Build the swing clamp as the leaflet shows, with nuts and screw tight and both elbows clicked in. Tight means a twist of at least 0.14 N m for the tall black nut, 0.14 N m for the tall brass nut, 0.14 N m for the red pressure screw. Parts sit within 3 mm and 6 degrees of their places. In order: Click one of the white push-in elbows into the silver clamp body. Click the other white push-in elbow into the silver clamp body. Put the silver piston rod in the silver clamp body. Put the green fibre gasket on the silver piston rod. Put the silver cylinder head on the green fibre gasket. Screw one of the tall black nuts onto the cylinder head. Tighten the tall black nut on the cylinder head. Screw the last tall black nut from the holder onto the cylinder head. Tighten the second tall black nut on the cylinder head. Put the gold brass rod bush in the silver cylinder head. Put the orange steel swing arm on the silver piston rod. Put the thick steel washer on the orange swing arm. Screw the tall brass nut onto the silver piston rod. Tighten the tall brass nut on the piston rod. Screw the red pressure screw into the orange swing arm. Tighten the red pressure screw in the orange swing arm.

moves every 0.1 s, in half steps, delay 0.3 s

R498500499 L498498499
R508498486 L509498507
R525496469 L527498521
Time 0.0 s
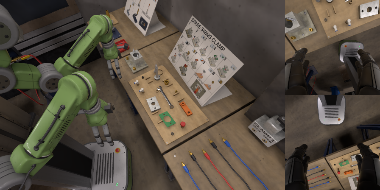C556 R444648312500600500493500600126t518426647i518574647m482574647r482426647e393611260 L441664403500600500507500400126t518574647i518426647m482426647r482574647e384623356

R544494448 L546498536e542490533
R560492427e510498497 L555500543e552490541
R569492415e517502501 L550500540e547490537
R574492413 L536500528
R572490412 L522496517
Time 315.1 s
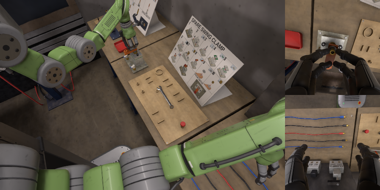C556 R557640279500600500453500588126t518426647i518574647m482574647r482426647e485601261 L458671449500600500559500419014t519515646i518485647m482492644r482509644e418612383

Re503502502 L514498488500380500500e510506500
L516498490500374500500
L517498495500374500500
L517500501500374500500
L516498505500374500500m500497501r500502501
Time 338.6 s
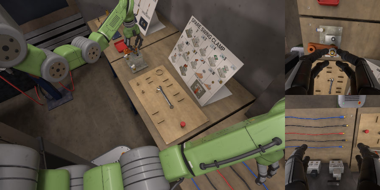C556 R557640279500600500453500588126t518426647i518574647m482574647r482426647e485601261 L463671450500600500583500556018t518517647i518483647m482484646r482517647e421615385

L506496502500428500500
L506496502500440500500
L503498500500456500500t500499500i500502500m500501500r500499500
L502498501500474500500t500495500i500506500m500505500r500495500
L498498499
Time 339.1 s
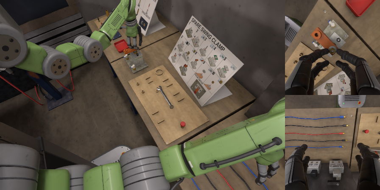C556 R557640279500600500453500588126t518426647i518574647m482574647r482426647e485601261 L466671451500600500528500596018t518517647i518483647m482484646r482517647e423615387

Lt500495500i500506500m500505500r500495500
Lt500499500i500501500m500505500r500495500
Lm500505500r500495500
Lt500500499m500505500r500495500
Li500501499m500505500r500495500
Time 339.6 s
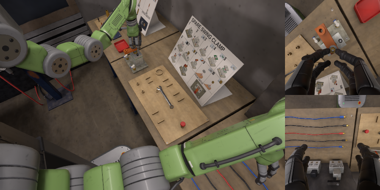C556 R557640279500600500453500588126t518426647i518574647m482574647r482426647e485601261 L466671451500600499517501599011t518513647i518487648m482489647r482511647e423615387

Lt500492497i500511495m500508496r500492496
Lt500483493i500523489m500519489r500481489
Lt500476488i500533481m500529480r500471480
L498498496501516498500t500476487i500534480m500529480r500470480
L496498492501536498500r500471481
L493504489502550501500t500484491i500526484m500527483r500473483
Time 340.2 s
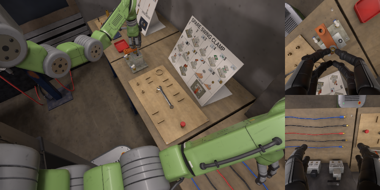C556 R557640279500600500453500588126t518426647i518574647m482574647r482426647e485601261 L466671451500600499517501599008t518512646i518488646m482495646r482506646e423615387

L495506491499554502500t500483490i500527483m500528482r500472482
L495506491499556502500t500482490i500528483r500471481
L492504491500556500500
L492504491500556500500
L491504493498556499500
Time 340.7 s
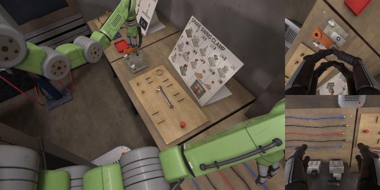C556 R557640279500600500453500588126t518426647i518574647m482574647r482426647e485601261 L466670450500600500545500589000t518507644i518494644m482496645r482505645e423616386

L491504493498556499500
L489506494500556500500
L491506495500556500500
L491504495499556502500
L490504497497558500500
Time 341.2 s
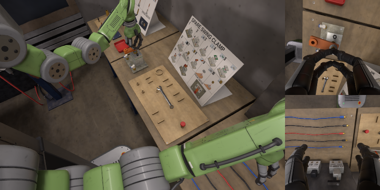C556 R557640279500600500453500588126t518426647i518574647m482574647r482426647e486601261 L464670448500600500582500558000t518507644i518493645m482496645r482505645e421616384

L491506498498558499500
L491506498498556499500
L491506498500556500500
L490506500500558500500
L490506503500558500500
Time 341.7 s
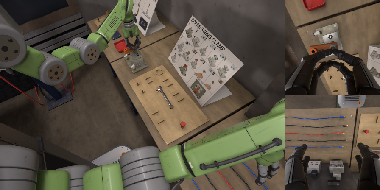C556 R557640279500600500453500588126t518426647i518574647m482574647r482426647e486601262 L462670447500600500599500513000t519507645i518493645m482496645r482505645e420615383

L493506502497542500500
L498506503
L500506503500506500500
hold
hold
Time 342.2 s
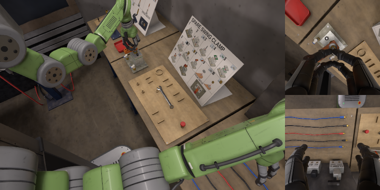C556 R557640278500600500453500588126t518426647i518574647m482574647r482426647e486601262 L460670447500600500595500469000t518506644i518493645m482496645r482505645e419614382

L499500502500500500500
hold
hold
hold
hold
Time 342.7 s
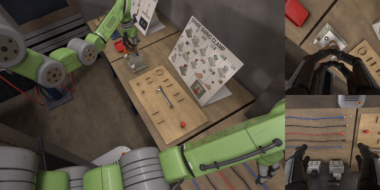C556 R557640279500600500453500588126t518426647i518574647m482574647r482426647e486601262 L460670447500600501595500467000t518506644i518493645m482496645r482505645e418615382

L498500499500500500500
Lm500527482r500472481
Lm500526482r500473481
Lt500484490i500527482
L498500499r500474482
Lm500525482r500475482
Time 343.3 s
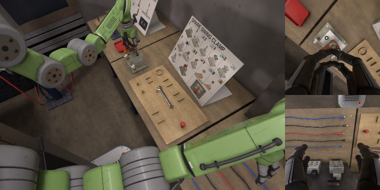C556 R557640279500600500453500588126t518426647i518574647m482574647r482426647e486601261 L459670446500600501595501467000t518506644i518494645m482495645r482505645e418615381

Lm500524482r500476482
Lt501485491i500525483m500523483
Lm500522484r500477484
Lt501488492i500522486m500519487r500481487
Lt500498498i500508495m500505496r500496496
Lt500510502i500491502m500487503r500513503
Lt500514503i500485503m500481505r500519505
Li500486503
Lt500506501i500491502m500491502r500508502
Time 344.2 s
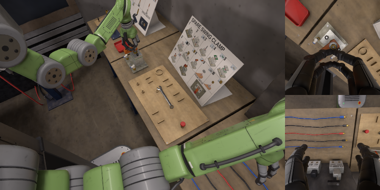C556 R557640279500600500453500588126t518426647i518574647m482574647r482426647e486601261 L459671446499600500595501467000t518507643i518495644m482494642r482506642e418615381

Lt500501500i500497500m500499500r500501500
Lt500499500i500501500m500502500r500498500
Li500501500r500497500
L498498499i500501500m500502500
Lt500499500i500501500m500502500r500498500
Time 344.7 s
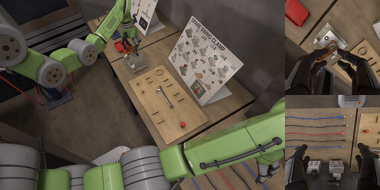C556 R557640279500600500453500588126t518426647i518574647m482574647r482426647e485601261 L459671447500600501594501467023t518520646i518480647m482477647r482523647e418615381

Lm500502500r500498500
L498498499500498500500m500502500
L503500502498484499500
L509504505498468499500m500501500r500499500
L510504503500450500500m500501500
L509500502500438500500i500501500r500499500
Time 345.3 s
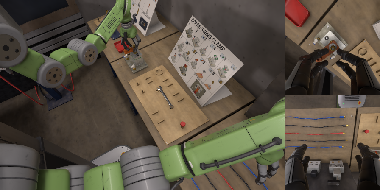C556 R557640279500600500453500588126t518426647i518574647m482574647r482426647e485601261 L459670447500600500595500469020t518518646i518482647m482481647r482519647e418615381

L508498499500434500500t500499501m500501500r500499500
L508496499501438498500
L507498498500452500500
L503498500500466500500t500497500i500503500m500502500r500497500
L501498498500482500500t500494500i500505500m500505500r500495500
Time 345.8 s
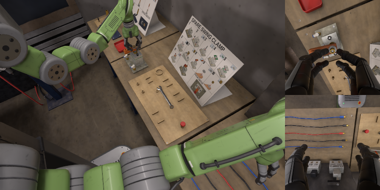C556 R557640279500600500453500588126t518426647i518574647m482574647r482426647e485601261 L462671448500600500599500517019t518517647i518483647m482482646r482518647e420615383

Lt500494500i500505500r500495500
Lt500494500i500505500m500505500r500495500
Lt500499499i500501499m500505500r500495500
Lm500505500r500495500
Lm500505500r500495500
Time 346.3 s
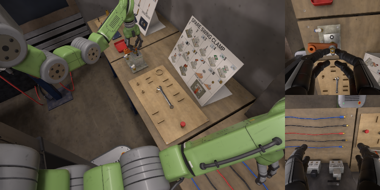C556 R557640279500600500453500588126t518426647i518574647m482574647r482426647e485601261 L463671448500600500593500537010t518512647i518486647m482487647r482513647e421615384

Li500501500m500505500r500495500
Lt500495499i500506498m500505498r500494498
Lt500487494i500519491m500517490r500483490
Lt500479489i500530484m500527482r500472482
Lt500477487i500532481m500530480r500470479
L497500498500502500500t500480490i500528485m500528483r500472482
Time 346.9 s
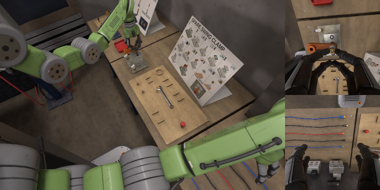C556 R557640279500600500453500588126t518426647i518574647m482574647r482426647e485601261 L463671448500600500593500537009t518512647i518486647m482493647r482506647e421616384

L494504498500518500500i500526485m500528482
L494504498500534500500t500483490i500527484m500529481r500471481
L492504497500542500500
L491506498500544500500
L491506498500546500500
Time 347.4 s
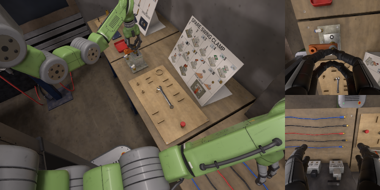C556 R557640279500600500453500588126t518426647i518574647m482574647r482426647e485601261 L463670448500600500595500533000t519506644i518492644m482495645r482505645e421615384

L491508498499544502500
L494508498497530500500
hold
L498508499
hold
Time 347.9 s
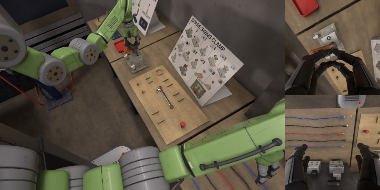C556 R557640279500600500453500588126t518426647i518574647m482574647r482426647e486601262 L461670448500600501600500496000t520507644i518491645m482495645r482505645e420615383

hold
L500500500500500500500
hold
hold
L498500499
hold
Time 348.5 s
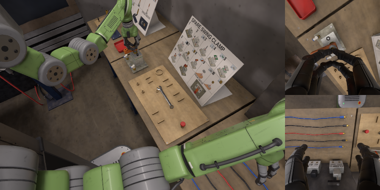C556 R557640279500600500453500588126t518426647i518574647m482574647r482426647e486601261 L461670448500600501600500492000t520507645i518491645m482495645r482505645e419615383

L498498499500500500500
Lm500528481r500472481
Lm500527481r500473481
hold
L498498499500500500500m500526482r500474481
Lm500525482
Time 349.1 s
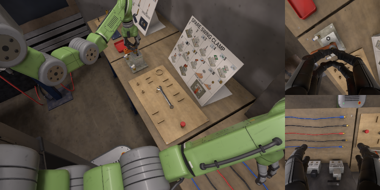C556 R557640279500600500453500588126t518426647i518574647m482574647r482426647e486601261 L461670448500600501600500492000t520507645i518491645m482495645r482505645e419615383

Lr500475482
Lm500524483r500476483
Lm500523483r500477483
Lt499485492i500523487m500517488r500482487
Lt499496497i500509495m500501497r500499497
Lt499507501i500495501m500485503r500515503
Lt499510502i500491502m500481505r500519505
Lt499511503i500490503m500485505r500515505
Lt500505501m500494502r500506502
Li500498500m500500501
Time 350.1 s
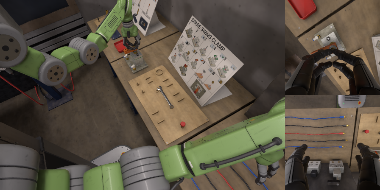C556 R557640279500600500453500588126t518426647i518574647m482574647r482426647e485601261 L461670448500600501600500493004t519510645i518490645m482488643r482512643e420615383

Lm500502500r500498500
Lm500502500
Lm500502500r500497500
Lm500502500
L503488490498502499500m500502500
L507474478t500502500i500498500m500499500r500501500
L522478449496496499500t500508500i500492500m500493500r500507500
L541496415492490501500t500508500i500492500r500508500
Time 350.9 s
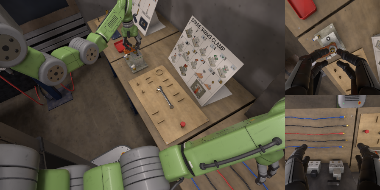C556 R557640279500600500453500588126t518426647i518574647m482574647r482426647e485601261 L461670448500600501600500492019t519517646i518483646m482480647r482519647e419615383

L553512394492486501500
L556516386492484501500i500497500r500502500
L557518385490484500500
L557518385490484500500
L557518385490484500500
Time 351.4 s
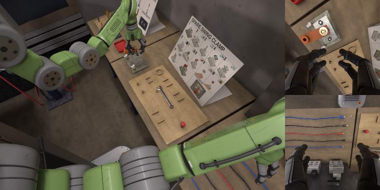C556 R557640279500600500453500588126t518426647i518574647m482574647r482426647e485601261 L469668433500600496600500497034t519525646i518475646m482475647r482526647e421617375

L556518386490484500500
L556520386490484497500
L556518386490484497500
L555518385490484497500
L556518386490484497500
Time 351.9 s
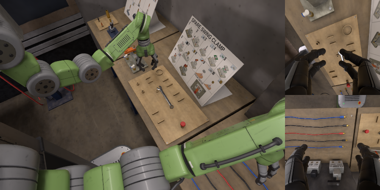C556 R557640279500600500453500588126t518426647i518574647m482574647r482426647e485601261 L484673403501599489599501512035t519526646i518474646m482474647r482526647e423622363

L557518385490484497500
L558518388491484495500
L556518386491484495500
L556518386491484495500
L556518386491484495500
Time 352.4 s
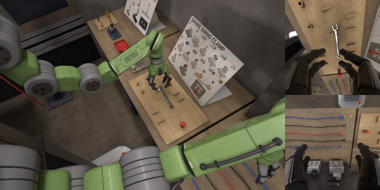C556 R557640279500600500453500588126t518426647i518574647m482574647r482426647e485601261 L501679371505598481596501527035t519526646i518474646m482474647r482526647e428628352

L556518389491484495500
L552514398492486494500
L544512412492488494500
L532510433494490495500
L522506456495492496500
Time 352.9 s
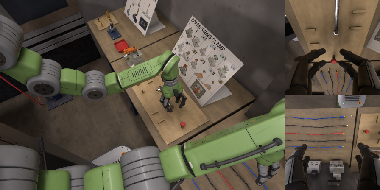C556 R557640279500600500453500588126t518426647i518574647m482574647r482426647e485601261 L516684342510596475592501540035t519526646i518474646m482474647r482526647e434629344

L514502476
L507500488
L501500496
hold
hold
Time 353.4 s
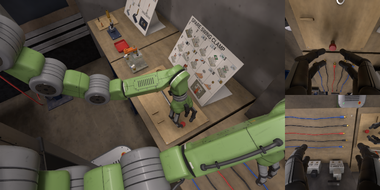C556 R557640279500600500453500588126t518426647i518574647m482574647r482426647e485601261 L523686329513595473589501546035t519526646i518474646m482474647r482526647e437628340

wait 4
L496498502
L495498503
hold
hold
hold
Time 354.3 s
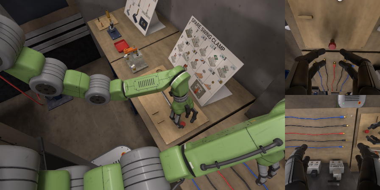C556 R557640279500600500453500588126t518426647i518574647m482574647r482426647e485601261 L523686328514595473589500546035t519526646i518474646m482474647r482526647e437628340

L498516499
L499530494
L501536493
L503532492
L502528491
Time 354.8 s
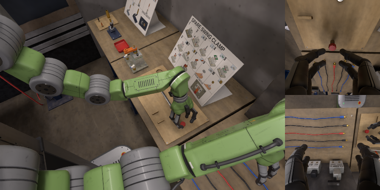C556 R557640279500600500453500588126t518426647i518574647m482574647r482426647e485601261 L523688328514595473589501546035t519526646i518474646m482474647r482526647e437628340

L501520493
L500510497
L497506500
L497502500
Le497518500
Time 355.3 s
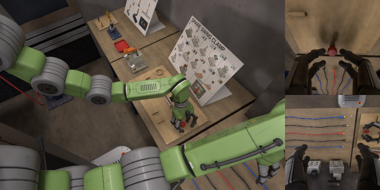C556 R557640279500600500453500588126t518426647i518574647m482574647r482426647e485601261 L524696326514595473589500546035t519526646i518474646m482474647r482526647e439629339

Le497516500
Lt500498500i500502500m500503500r500497500
Lt500492500i500508500m500509500r500491500
Lt500496500i500503500m500503499r500497499
Lt500496499i500507498m500507498r500493498
Lt500499500i500502500m500503500r500497500
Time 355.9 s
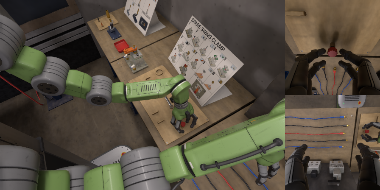C556 R557640279500600500453500588126t518426647i518574647m482574647r482426647e485601261 L524696326514595473589500546033t519524646i518475646m482475647r482524647e439629339

Lt500496501i500504501m500504501r500496501
Lt500501501i500498501m500503501r500497501
Lt500499499i500502499m500502499r500498499
Lt500496498i500508497m500506497r500494497
Lt500489496i500515495m500513495r500487495
